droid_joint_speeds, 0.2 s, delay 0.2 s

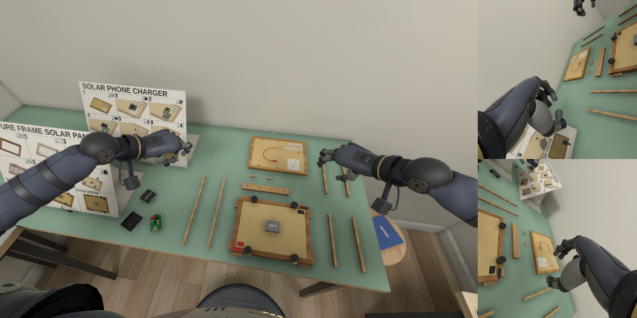R joints 31 72 -47 121 65 -31 -10, 494 -229 190, 33 9 -94, 58 77 28, 46, tips 15 16 124, 24 77 125, 6 77 125, -10 40 66, -21 39 60. L joints 16 64 -27 120 67 -41 -19, 494 231 190, 33 -9 -94, -57 78 -27, 10, tips 18 -29 106, 18 -65 107, 7 -43 74, -10 -40 66, -21 -39 59. Torso joints 793. Base. Camera 125 8 678, 62 6 -79, 10 -99 0

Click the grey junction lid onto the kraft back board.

[0.00, 0.00, 0.01, 0.01, -0.01, -0.01, 0.01, 0.52, 0.000, 0.000, 0.000, 0.000, 0.000, 0.000, 0.000, 0.000, 0.000, 0.000, 0.000, 0.000, 0.000, 0.000, 0.000, 0.00, 0.00, 0.00, 0.01, 0.00, 0.00, 0.00, 0.89, 0.000, 0.000, 0.000, 0.000, 0.000, 0.000, 0.000, 0.000, 0.000, 0.000, 0.000, 0.000, 0.000, 0.000, 0.000, 0.000, 0.000, 0.000, 0.00]
